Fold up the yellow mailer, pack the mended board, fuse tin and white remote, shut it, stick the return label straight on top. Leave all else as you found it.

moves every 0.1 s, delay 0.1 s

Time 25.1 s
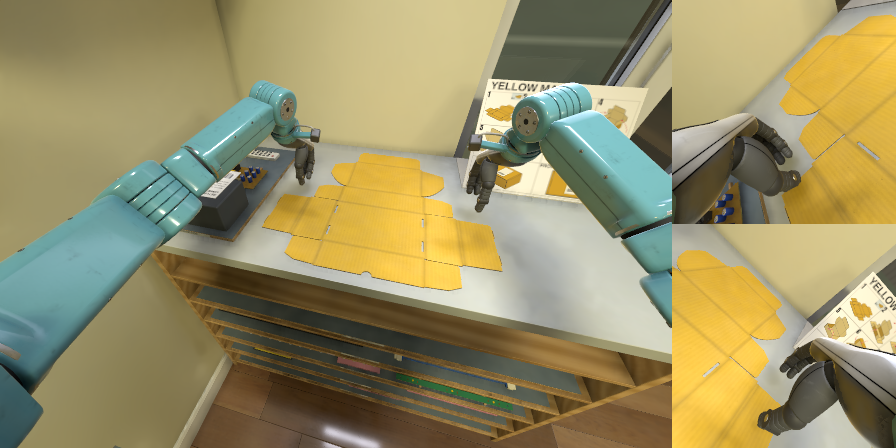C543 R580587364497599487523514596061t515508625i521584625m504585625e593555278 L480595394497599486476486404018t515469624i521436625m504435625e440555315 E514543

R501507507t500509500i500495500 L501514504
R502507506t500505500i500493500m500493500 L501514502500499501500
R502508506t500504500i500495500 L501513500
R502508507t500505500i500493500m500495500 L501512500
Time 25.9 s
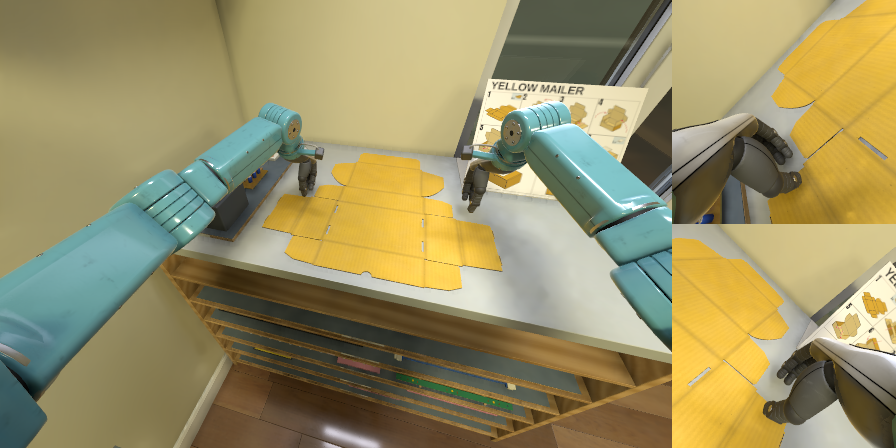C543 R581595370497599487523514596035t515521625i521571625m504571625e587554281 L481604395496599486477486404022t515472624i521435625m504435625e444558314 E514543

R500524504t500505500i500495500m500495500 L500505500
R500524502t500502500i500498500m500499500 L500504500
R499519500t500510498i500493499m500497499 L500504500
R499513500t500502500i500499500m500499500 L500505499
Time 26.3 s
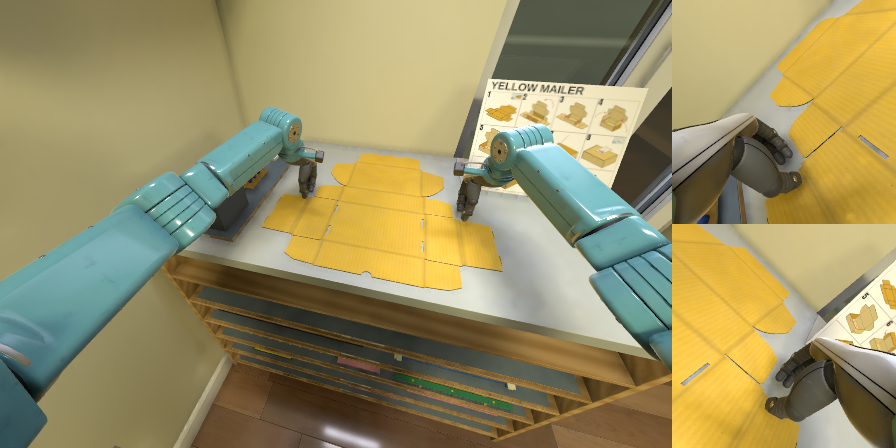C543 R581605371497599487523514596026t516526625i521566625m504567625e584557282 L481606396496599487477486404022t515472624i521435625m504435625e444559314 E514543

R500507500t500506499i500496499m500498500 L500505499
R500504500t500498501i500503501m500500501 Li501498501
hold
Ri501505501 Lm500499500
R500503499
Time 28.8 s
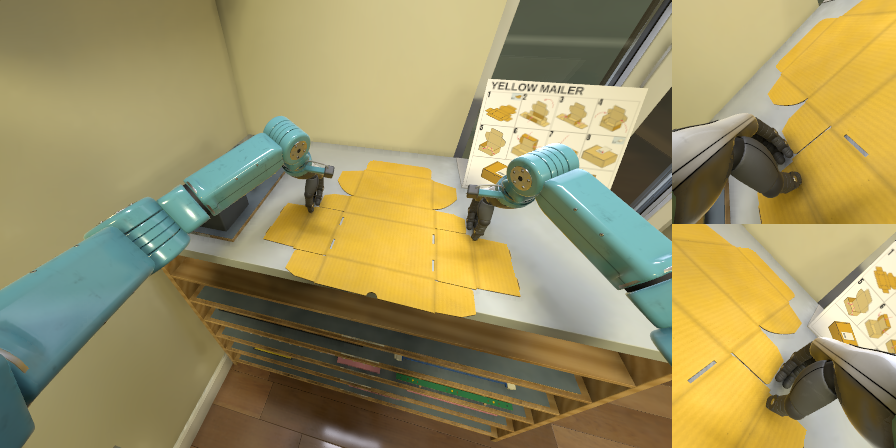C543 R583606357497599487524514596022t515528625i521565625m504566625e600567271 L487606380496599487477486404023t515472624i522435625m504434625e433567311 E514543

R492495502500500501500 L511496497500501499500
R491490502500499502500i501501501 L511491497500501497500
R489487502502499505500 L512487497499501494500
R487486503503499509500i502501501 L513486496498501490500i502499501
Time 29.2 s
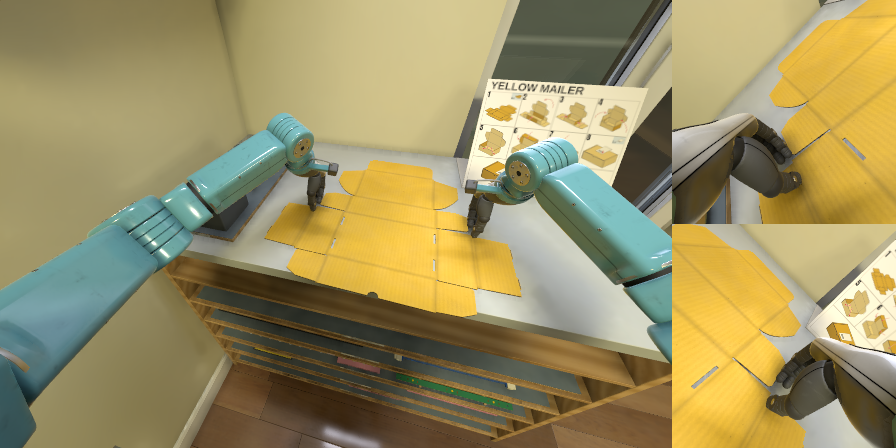C543 R582604357496599486525514596022t515528625i519565625m504566625e599567272 L488604380497599487478486403023t515472624i519434625m504434625e434567311 E514543

R484486504503500513500 L516486495497501487500i502499501
R480487504504499516500 L520487494496501484500
R474491505506497516500i504502501 L525490492497503483500
R469496505508495515500i505503501 L530495490499506483500i504497501
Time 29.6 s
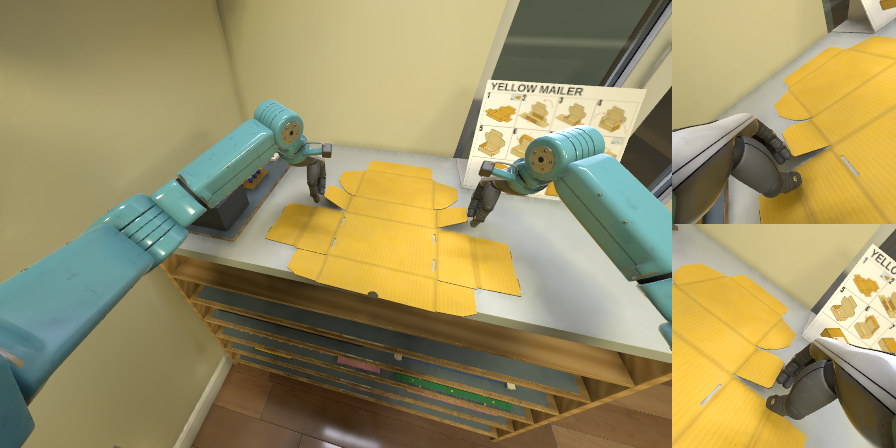C543 R579596359480598493526512596021t515528625i518564625m504565625e601566272 L491596380514598485479488403022t515472624i518436625m504434625e433566312 E514543

R464504506508492512500 L534504489501508486500i505495502
R463514506507490507500i504505502 L536514488503509490500e503515495
R464522505505490500500i503505502 L535522487505510497500i504492503
R467528505503491494500i502504502 L531529489507509504500i503491503
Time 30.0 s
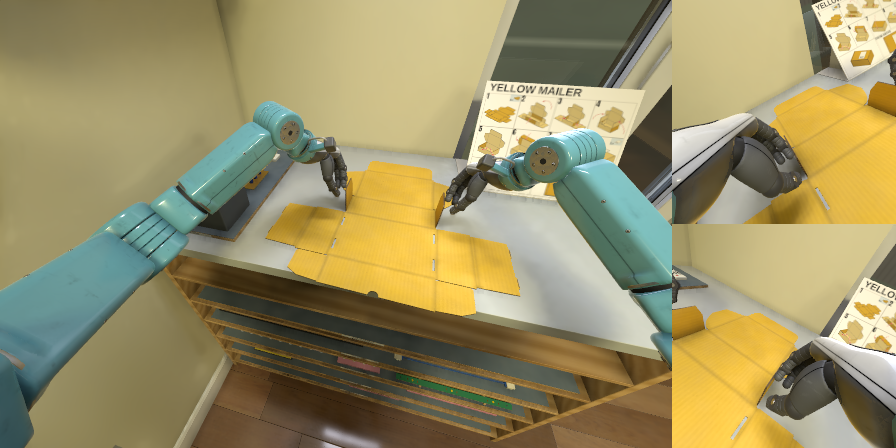C543 R566591363467594507515498599023t515528625i524566625m504565625e601570271 L505591378532594490468501405021t515472624i523438624m504434625e432569312 E514543

R470520508504494490500 L529521493508506506500
R474514504503496488500i500501500 L524513492508504508500i500497500
R481516503502498489500i499499500 L519516493506502509500i499499500
R488517502500500492500e492501504 L512517495504500508500i498500500
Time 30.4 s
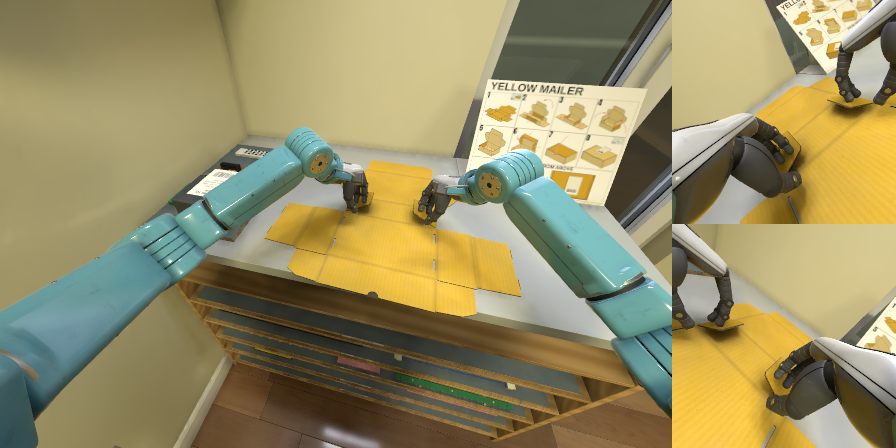C543 R555601364481598508507493600024t515528625i524568626m504565625e594574272 L516601373521598498460507409025t515472624i524430626m504434625e438573310 E514543

R492509487499501495500i499499500 L501509485503499506500i498501500
R495500471500500496500 L491500472i499502500
R500496463499500497500i498498499 L482496467500500502500i499503499
R506496463498501498500i498499499 L476495471499499503500i499503499
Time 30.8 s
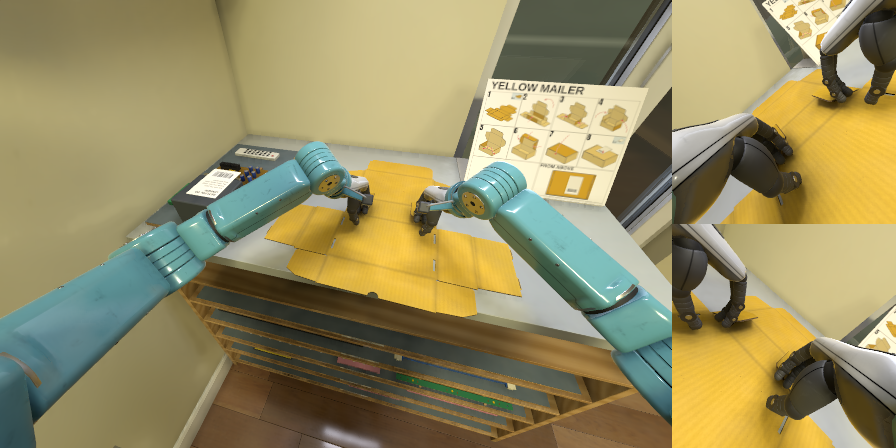C543 R552603356489599508506492599023t515528625i523567626m504565625e595576270 L515603365514599502460508409025t515472624i522431626m504434625e437576308 E514543

R525496470496503498500 L464496486497497504500e470496496
R543496476493505498500 L452496499496496505500
R551496479492505498500 L445495507495495506500
R552496480492505498500 L444496508494495506500
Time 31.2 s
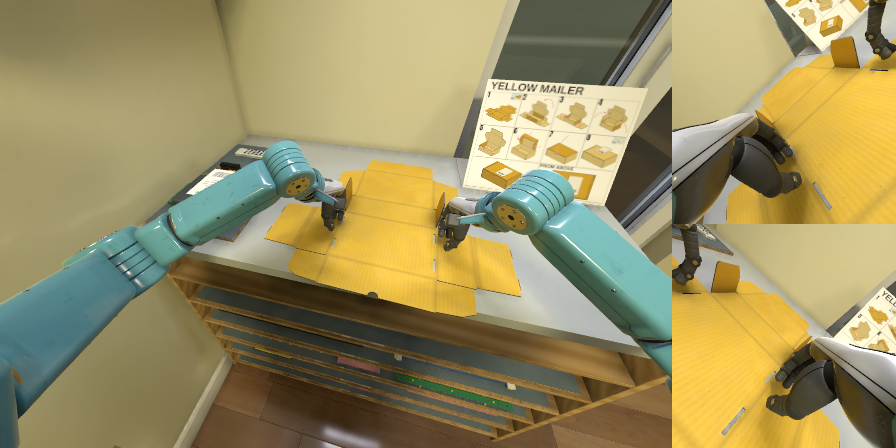C543 R564601344492600503512498599023t515528625i521566625m504565625e605577262 L498602360508600499464502407023t515472624i521434625m504434625e424575306 E514543

R552495480493505498500e526487480 L444495507494495505500
R552495480493505498500 L445495507495495505500
R552496480493505497500 L445496507495495505500
R549498481493505497500 L448498507495495505500
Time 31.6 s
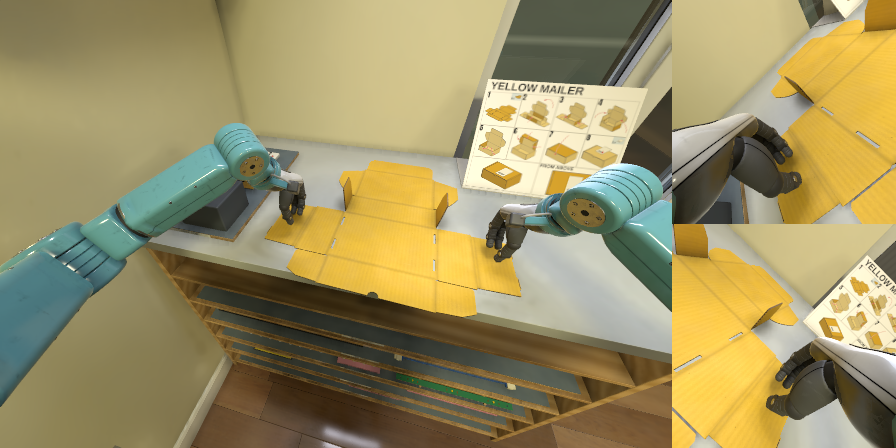C543 R587599335495600493519508598023t515528625i521566625m504565625e616572253 L474600363501600492471492405023t515472624i521434625m504434625e411571302 E514543

R537505486495504498500 L461505505496496504500
R522512492497502499500 L477512503498498503500
R510510497 L489510502
hold
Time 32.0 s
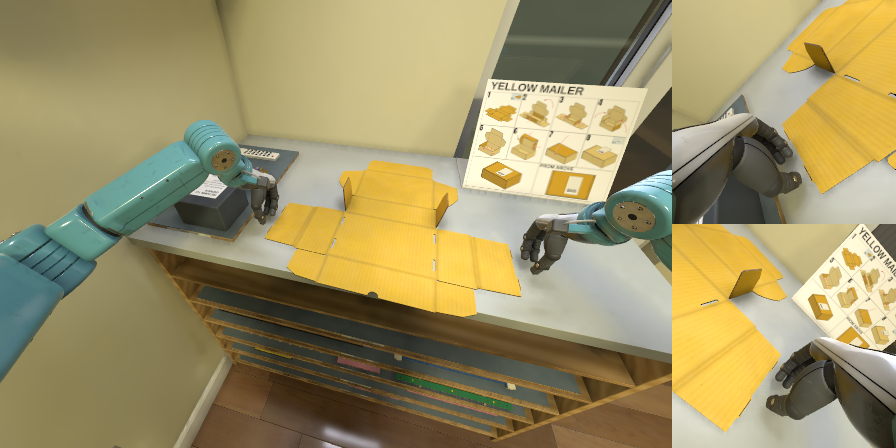C543 R601602329497599487523513596023t515528625i521566625m504565625e621570247 L459602364497599487476487404023t515472624i521434625m504434625e403569299 E514543

R500501500
hold
hold
hold
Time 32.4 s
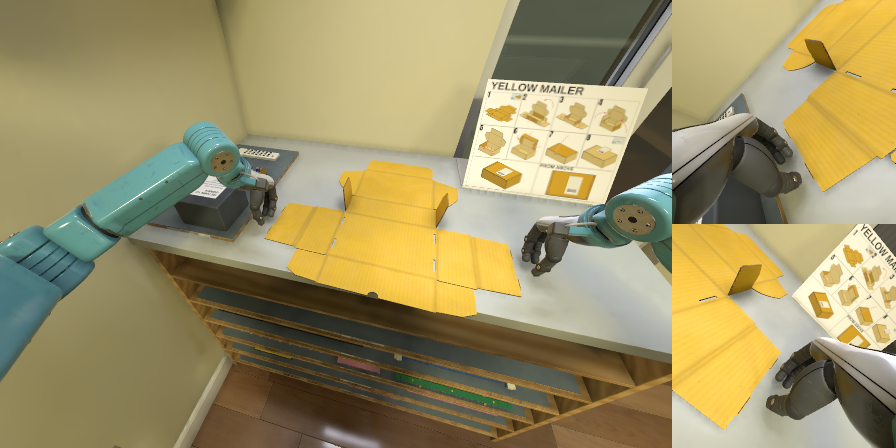C543 R601603329497599487523513596023t515528625i521566625m504565625e622570246 L459602364496599487476487404023t515472624i521434625m504434625e403569298 E514543

R498503499500501500500 L501504504500501500500
R496507498500502500500 L501508509500502500500
R496509498500503500500 L502509511500502500500
R495508499500503500500 L502508510500502500500
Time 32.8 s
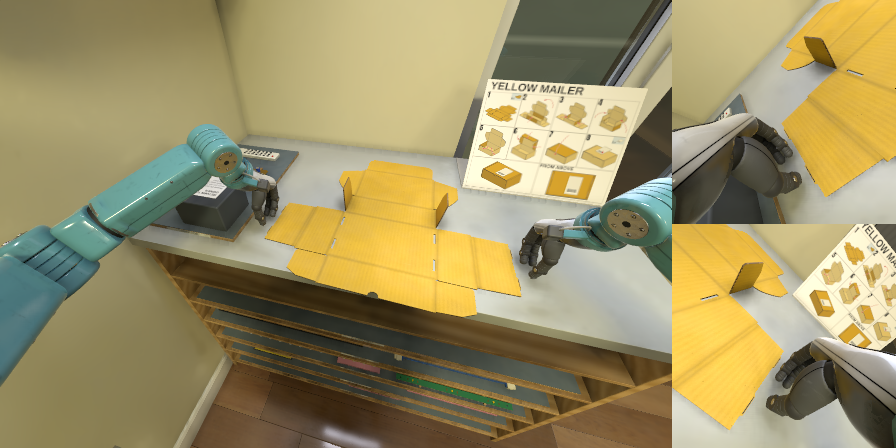C543 R600604329497599487525513596023t515528625i521566625m504565625e621571246 L459604367496599487474486404023t515472624i521434625m504434625e404570299 E514543

R493505500 L505505505
R492502502 L508502500500501500500
R491500502 L509501497
R491499502 L509500497
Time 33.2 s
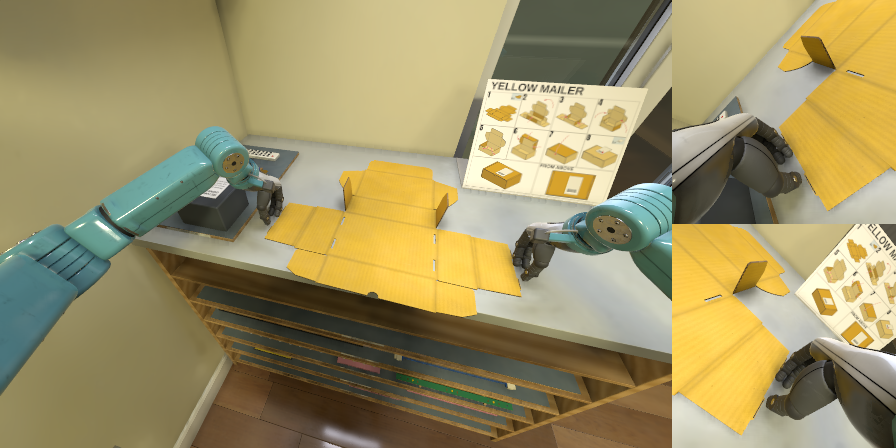C543 R597606329497599487528513595022t515528625i521566625m504565625e620572246 L461606368496599487473486405023t515472624i521434625m504434625e407570300 E514543

R491495502 L509495497
R492489502500499502500 L508490497499501498500
R491485502501499505500 L509485497499501495500e499493503
R491484503502499508500 L510483497498501492500
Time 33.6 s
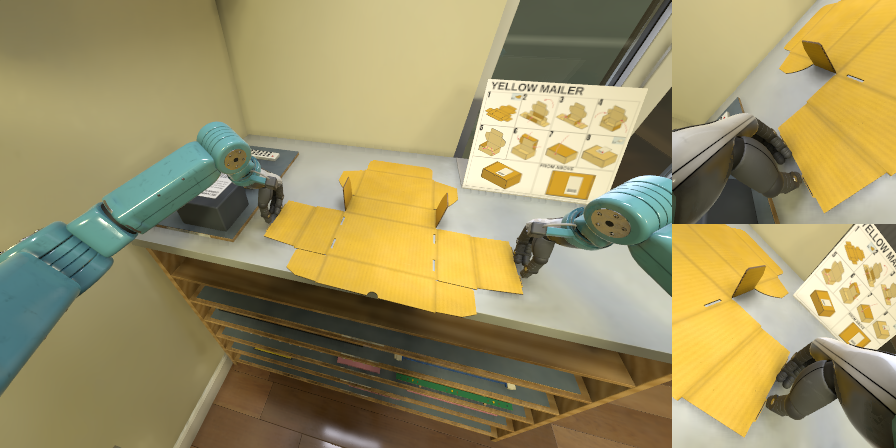C543 R596603329496599487529514595023t515528625i519566625m504565625e620572248 L462603368496599487474486404023t515472624i519434625m504434625e408570301 E514543

R489483503504500512500i503499501 L512483496497500488500
R486483503505500515500 L514484495495500485500
R483485504505500517500e502500497 L517486494494500484500i503499501
R479489505504500517500i503501501 L520489493494500483500
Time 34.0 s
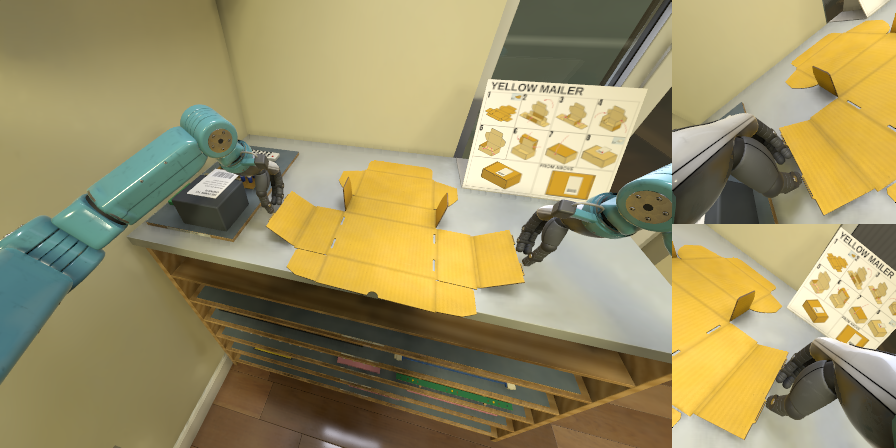C543 R593595331480598493529512595022t515528625i520564625m504565625e621571247 L465595368513598483474487404023t515472624i519435625m504434625e406567301 E514543

R475494505503500517500i503502501 L524494491494500484500
R472499506503500515500i503503501 L526499490494500486500i503497501
R472506506501500510500 L527506489495500491500
R475509505499498504500t500498499i501505500m500502500 L524509491497501496500t500502500i502494501m500498500
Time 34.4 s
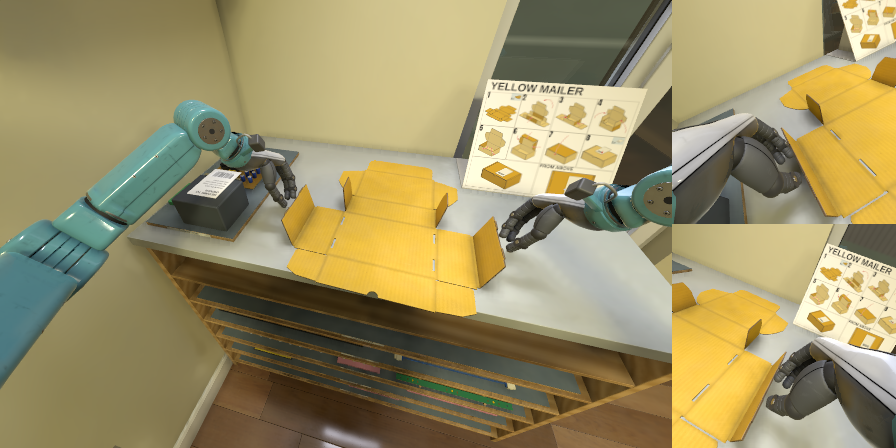C543 R584589334460591501528512595021t515528625i523564625m504565625e620572247 L475589365534592479473488404022t515472624i522436625m504434625e407569301 E514543

R485503502499493499500i501506500 L514503494499506501500
R495492499500489496500 L504493498502512504500t500503500i500493501m500497500
R495481496503486494500t500497500i500507500m500503500 L502481499504515504500t500503500i500493501m500497500
R487484491505486492500t500497500i500506500m500503500 L506482498505516504500t500503500
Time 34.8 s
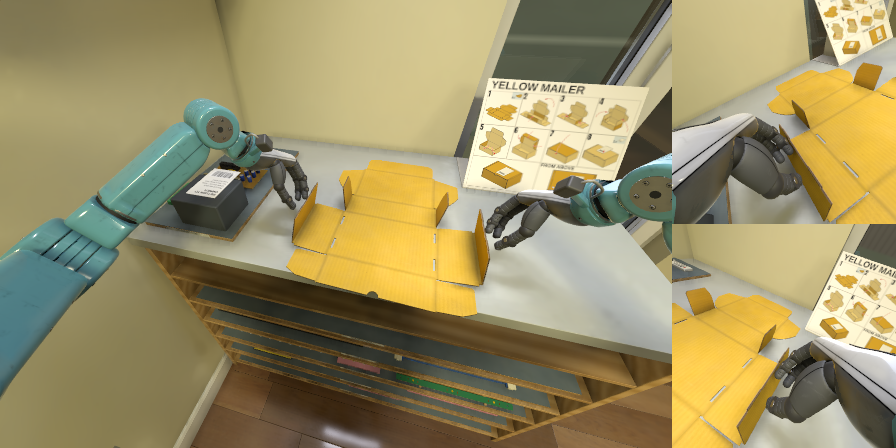C543 R578587333462592497518511598027t515526624i524569625m504567625e618572250 L479587363530592476463489408029t515475624i523430626m504431625e409569302 E514543

R472493486507488491500t500496500i499506500m500504500 L513489498505517503500t500505500i499493500m500495500
R460502481509490490500t500496500i498504500m500503500 L519495497505517503500t500503500i498496499m500498500
R454506478511490490500i498500500m500503500 L522498496505516503500t500506500i498497499m500494500
R453506478512490491500t500496500i498500500m500504500 L523498496506516503500t500503500i499501499m500497500
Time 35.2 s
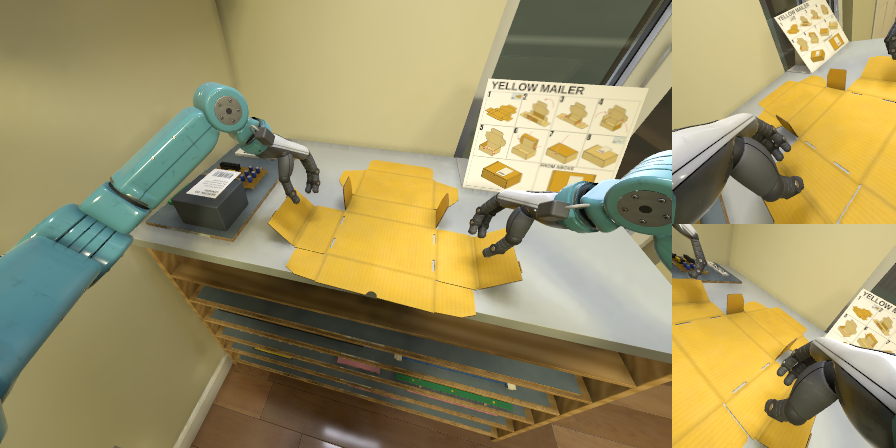C543 R566585327476597503501498600036t515522624i522576625m504571625e618572250 L485583362520595477442493419038t515479624i522423626m504427625e414566306 E514543

R454506479511490491500 L523499496506516503500t500507500i499497500m500493500
R454507479511491491500t500496500i500501500m500503500 L524500496505516503500t500503500i500499500m500497500
R454509479511491491500m500502500 L523501496505516502500t500508500i500493500m500493500
R456512480511491491500t500497500i500502500m500503500 L523502496505517502500t500502500i500498500m500498500
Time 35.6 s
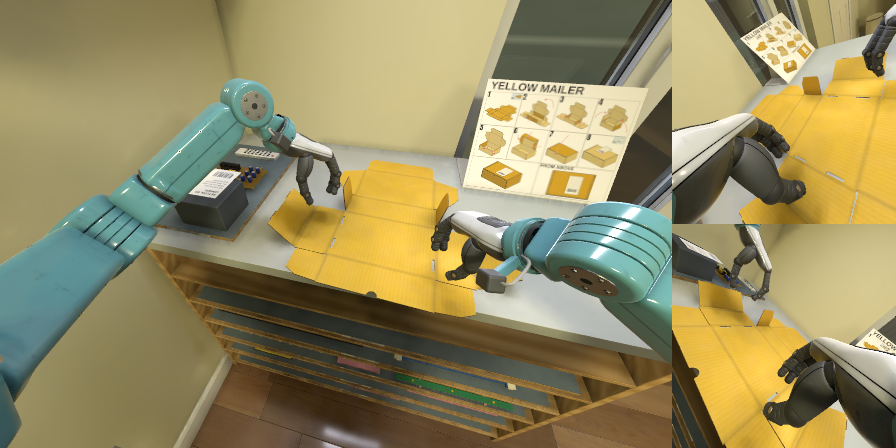C543 R547588318488598517486481597042t515518624i521575625m504575625e614578252 L495583360510598481424495435048t515484624i521422625m504422625e422565309 E514543

R460519484510492492500i500502500m500502500e481516507 L522504497505517502500t500507500i500493500m500494500
R465526489510493493500t500498500i500502500m500502500e483518501 L521507497506516501500t500502500i500499500m500498500
R473527494508494495500 L520510498506516500500t500507500i500494500m500493500
R481524496506496497500 L520513498505516500500t500502500i500499500m500498500
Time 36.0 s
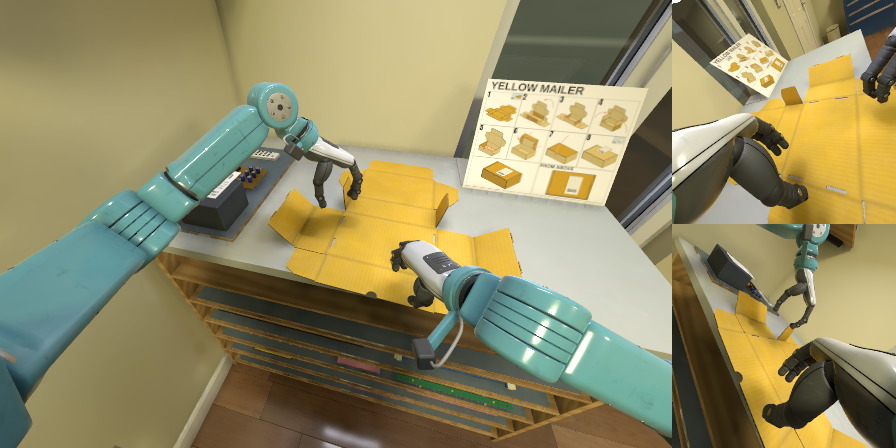C543 R531597313496595531473469591046t515516624i521577625m504578625e606585255 L504585359504599488411498455058t515490624i521416625m504417625e430564311 E514543

R490514499504498498500 L520514499505517500500t500507500i500493500m500494500
R497505500 L519515499505517500500t500502500i500498500m500499500
L519516499505516500500t501507500i500493500m500493500
L518518499505516500500t501502500i500498500m500498500
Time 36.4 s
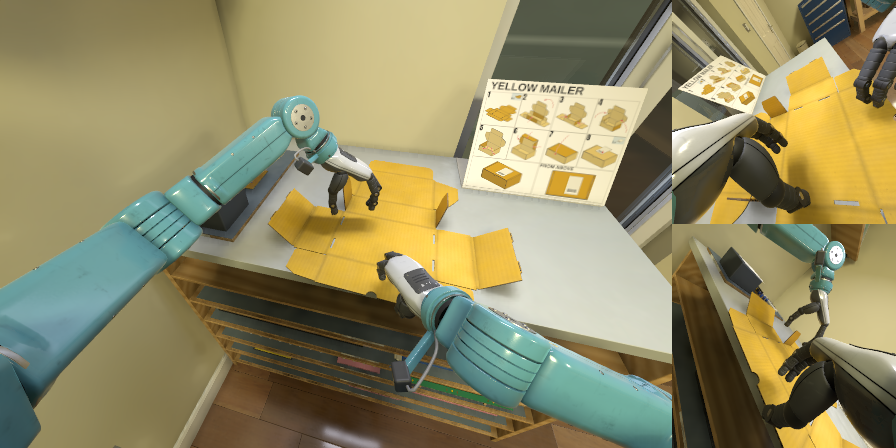C543 R527602312498593536469465589047t515516624i521578625m504578625e603589253 L512592359502600494402500479068t515495624i521411625m504412625e438565312 E514543

L515523500505513500500t500507500i500493500m500493500
L511528500504510500500t500507500i500494500m500493500
L506529500i500494500
L502525500
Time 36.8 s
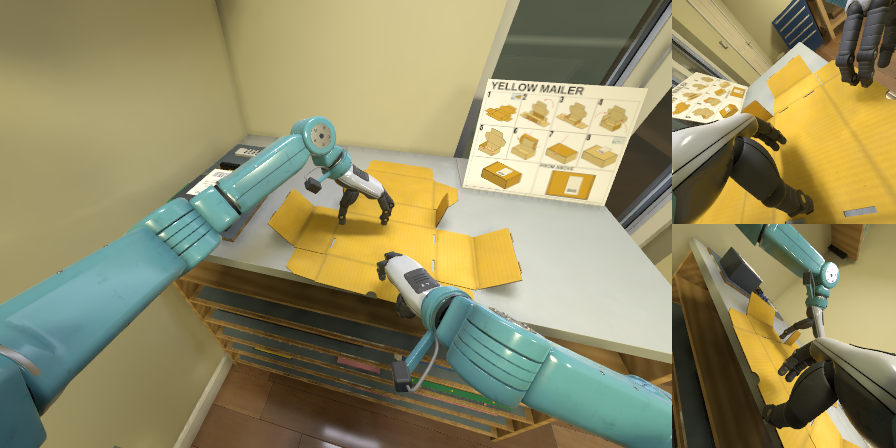C543 R527602312497593536469465589047t515516624i521578625m504578625e603589253 L518602359501600500400501496083t515502624i521404626m504404625e445568312 E514543

L500520500
L500516500500500500500
L498515500
L497515500m501498501
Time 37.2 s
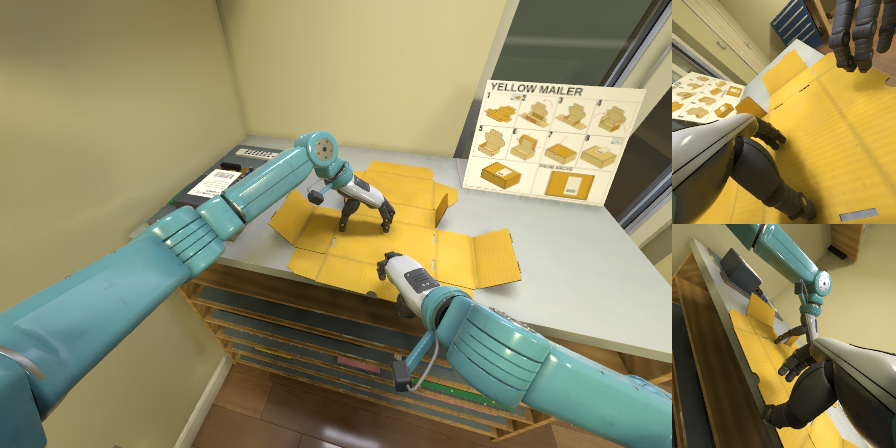C543 R527602313497593536469465589047t515516624i521578625m504578625e603589254 L519607360502600501400502497088t515506624i521402625m504404625e446571311 E514543

L497515500t500497501m501497501
hold
Lt500496501m501496501
hold
R500501502 Lt500496501
R500501503 Lt500495501m500495502
hold
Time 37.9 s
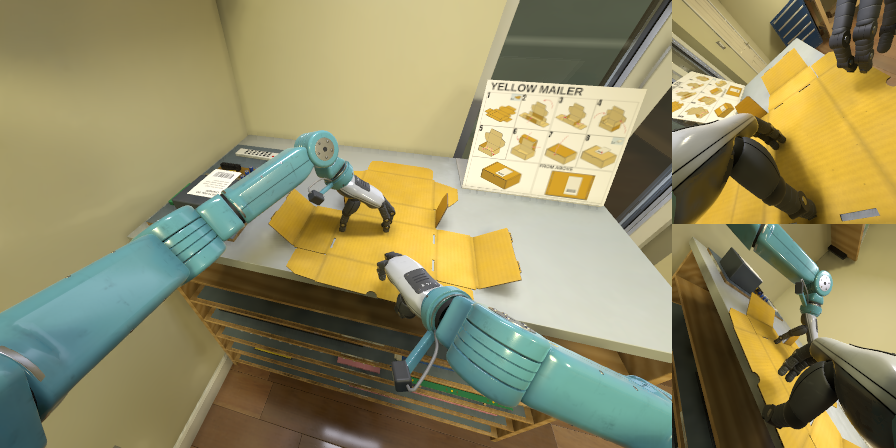C543 R527602313497593536470465589047t515516624i521578625m504578625e603589254 L519606360501600501400501497088t515506624i521402625m504404625e446571311 E514543

Lm500495502
Lt499495500m500494501
hold
R501505503
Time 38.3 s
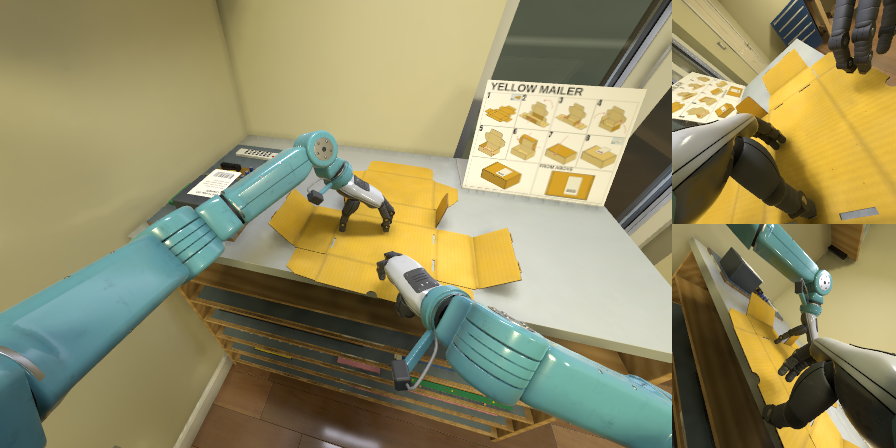C543 R527602313497593536469465589047t515516624i521578625m504578625e603589254 L519606360502600501400502497087t515505624i521402626m504403625e446571311 E514543

R501513505 Lt499494501m500494501
R501518508
R502516511
R504508513499501501500t500501500i500499500m500499500 Lm500494501
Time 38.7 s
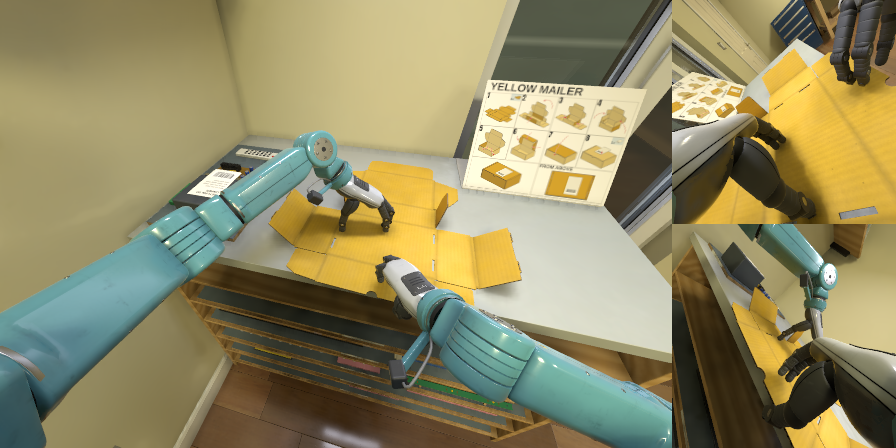C543 R527607315497593536469465589047t515516624i521578625m504578625e603591252 L519606360502600501400502496087t515505624i521402626m504403625e446571311 E514543

R505498512499502503500
R505489511497504503500
R506482510495506503500t500508500i500496500m500498500 Lm500493501
R507479512492507504500t500518498i500491499m500496499e496486519 Lt499494502
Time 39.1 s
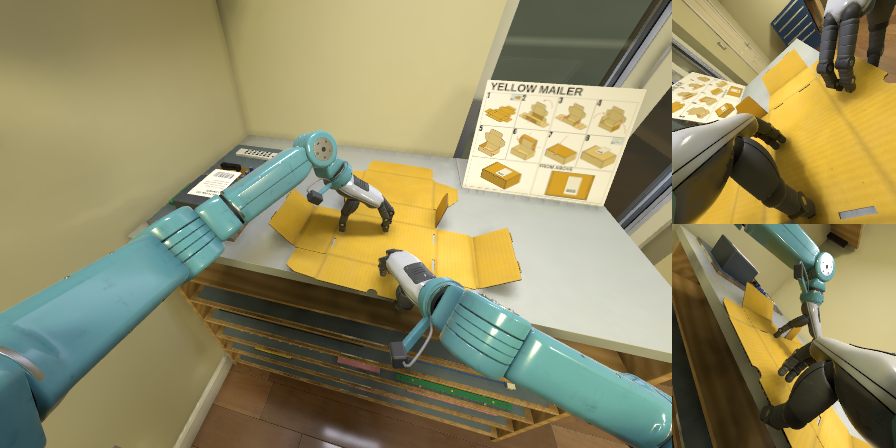C543 R529605319496595532474468591049t517513624i521577625m504577625e603590253 L518606360502600501400502496087t515505624i521402625m504403626e446571311 E514543

R508478515489507504500t500528495i499486497m500493498 Lm500495500
R509478519488508504500 Lm500496500
R509480524487509505500t501527493i500491498m500495499 Lt501491501i500504501m501502500
R510485527486509507500t500513497i500499500m500499500 Lt501483501i499510501m501506500
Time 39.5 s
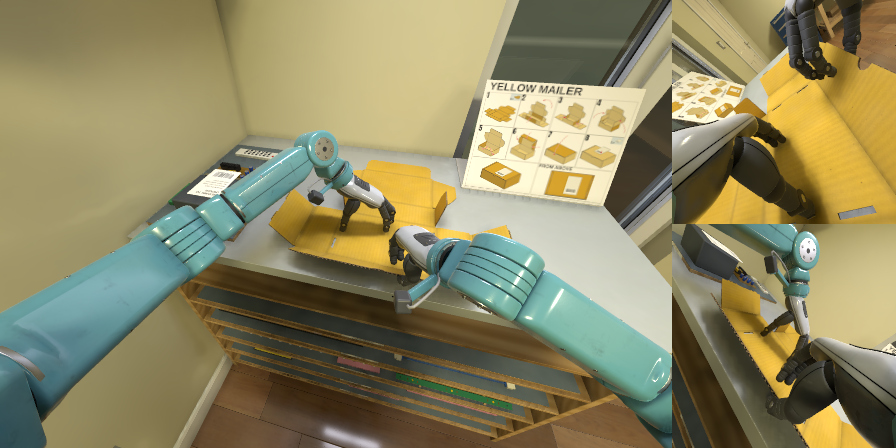C543 R532597323493598518487481597022t517529622i520563623m504571623e600584261 L519606360501600501400501496090t514504625i521402626m503396625e446571311 E514543

R511489530487510507500t500512497i500498500m500498500 Lt501473501i499516502m501510501
R512495531488511508500t500510497i500498500 Lt501471500i499516501m501511501
R512501530487510509500t501517494i500490498m500491499 Lt501474501i500513501m501508501
R512506529489509509500t501515495m500491499 Lt501482500i500508500m500503500
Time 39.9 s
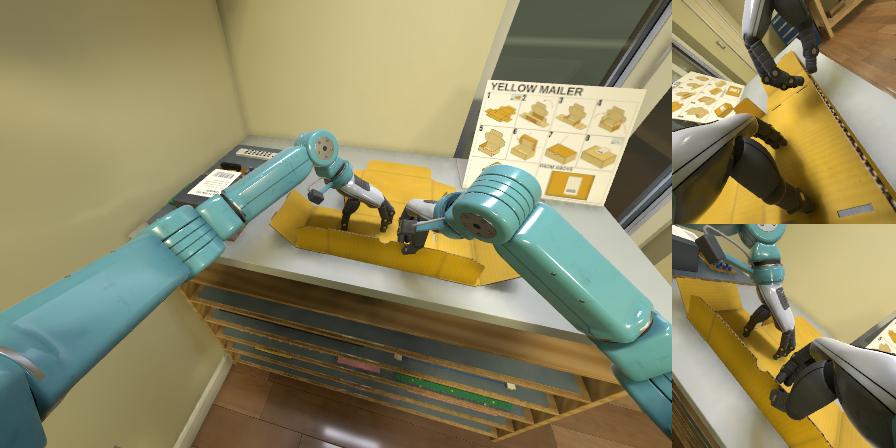C543 R536593334483599500502500600012t517537621i520560622m504569623e596579268 L519606360501600501400501497077t514499625i521410627m504403626e446570311 E514543

R511510528492508508500t500510497i500495499 Lt501490501i500502500
R511513525495506505500t497483505i501512504m500504503 Lt501495501i500499500m500499500
R512515521497503503500t497480505i501514504m500506503 Lt501498500i500497500
R509507508498501501500t497478504i501515503m500507502 Lt501500500i501495500m500498500
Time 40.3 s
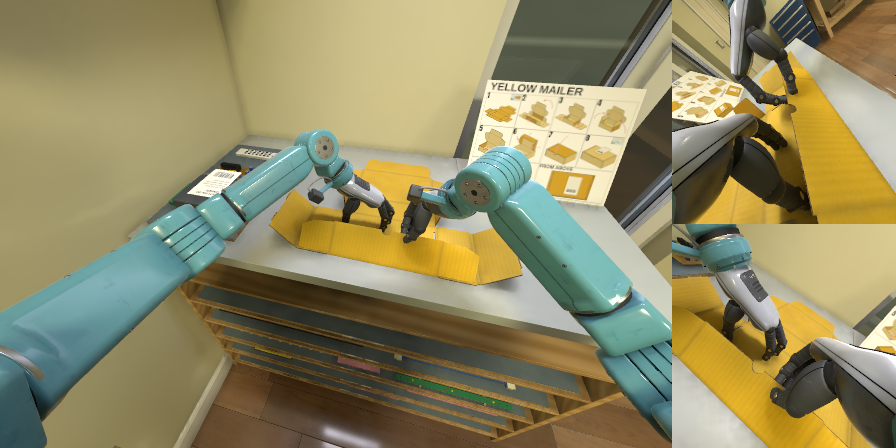C543 R540597344473596491511512599013t517534623i521561624m504563624e592578271 L519606360501600501400501497075t514497625i520411627m504404626e446570312 E514543

R502493488t497486501i500505500 Lt501502500m500497500
R499482471501500499500t497492500i500499499 Lt501503500i501493499
R501481461502500498500t497498499e519500488
R508485457501499497500t498504500i500497500m500499500e523501485 Lt501502500i500496499
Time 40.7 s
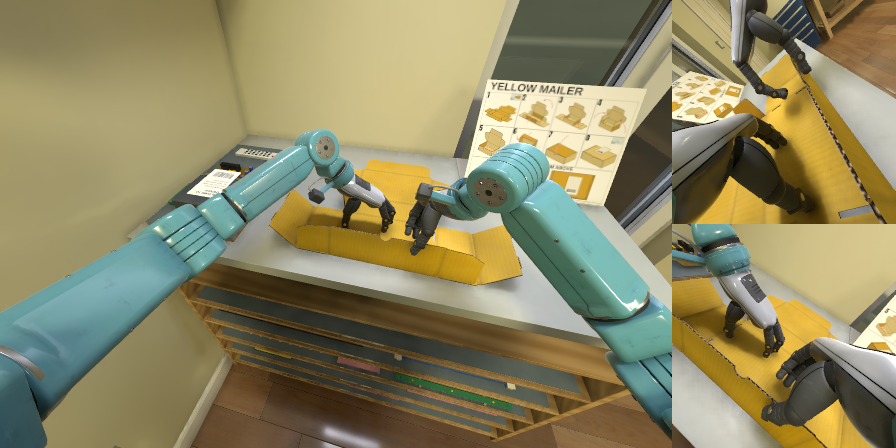C543 R541593336473596491512512599039t514515625i521570625m504568625e594578270 L519606360501600501400501497080t514500625i521407626m504402625e446570311 E514543

R517489457501499497500t500507500e525502480 Lt501502499m500498500
R528495461500499497500t501508500i500498500m500498500
R540500467t502509499 Lt501503500i500499500
R542503474498500499500t502510498i499495499m500497499
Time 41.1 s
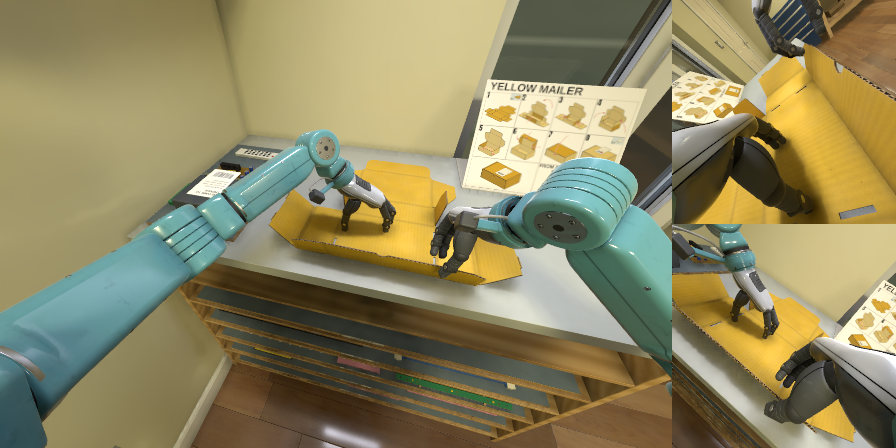C543 R550589319477597493511510599030t514522625i521567625m504567625e605579261 L519606360501600501400501497082t514500624i521404626m504402625e446570311 E514543

R536503481498500499500t501504499i500499500m500499500
R523502489t501506499i500497500m500498500
R510502496t501511497i500494498m500497499
Rt500500501i500499500m499500500 Lt501502499
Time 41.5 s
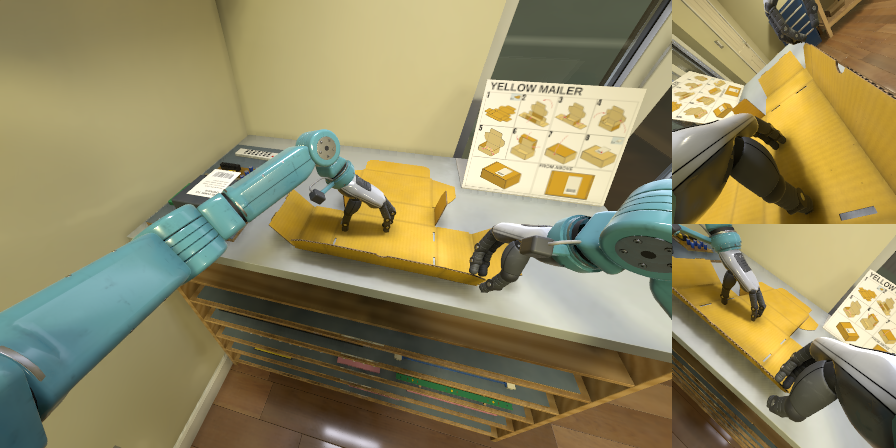C543 R563590312478597492512511599020t515529624i521564625m504565625e616579249 L519606360500600501400500497082t514500625i521403626m504403625e446570311 E514543

Rt500496501i500503500m500502500 Li500501500
Lt501501500
Ri500503501 Lt501502500
R500502502499500500500t500499500 Li500499500
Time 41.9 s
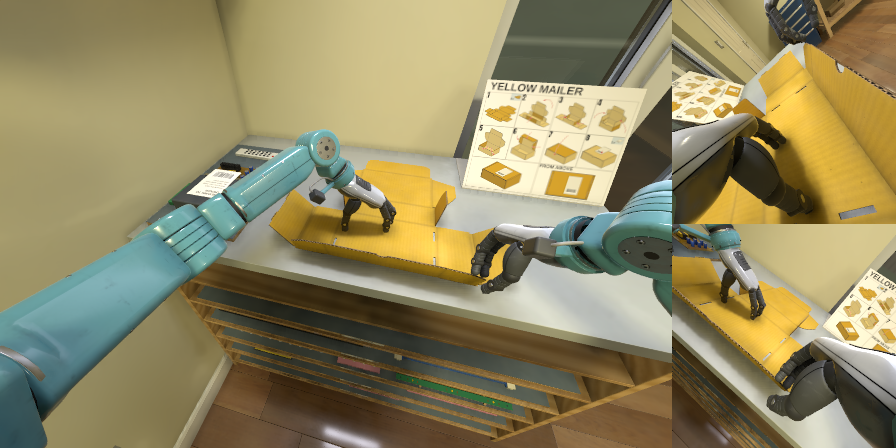C543 R563590312478597492511511599022t515528624i521565625m504566625e616579248 L519606360500600501400501497082t514500625i521404626m504403625e446570311 E514543

R501509508498499500500
R503517514498498500500 Lt501503500
R504524519498498500500
R504524522498498500500
